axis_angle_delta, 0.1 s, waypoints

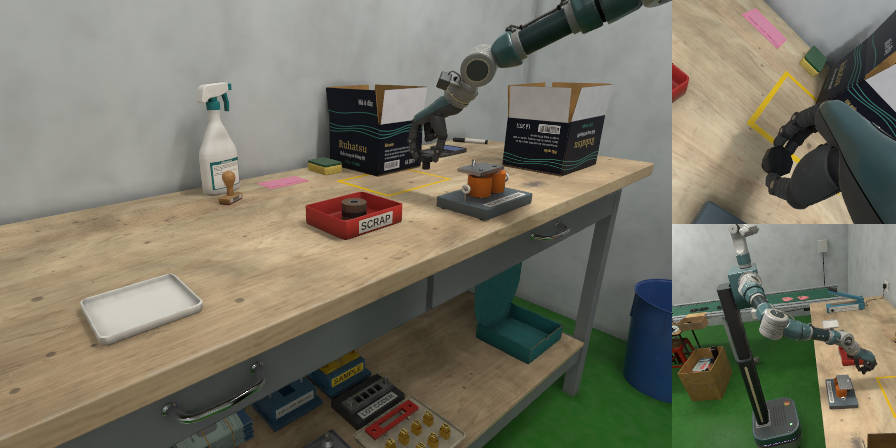R 529 -477 107, 0 1 -100, 99 -11 0, 28, tips 15 26 124, 24 69 125, 6 69 125, -10 41 57, -22 41 52. Base. Camera 47 443 317, 60 -72 -35, -78 -63 -2

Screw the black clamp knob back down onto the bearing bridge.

position: -1.4 -0.7 3.5; rotation: 0.00 0.00 1.00 16.6; gripper: 1.3; thumb: 0.1 1.5 -0.4; index: -0.1 -0.6 -0.2; middle: 0.0 -0.7 -0.3; ring: 0.0 0.1 -0.1; little: 0.0 0.1 -0.1
base: 0.0 0.0 0.0
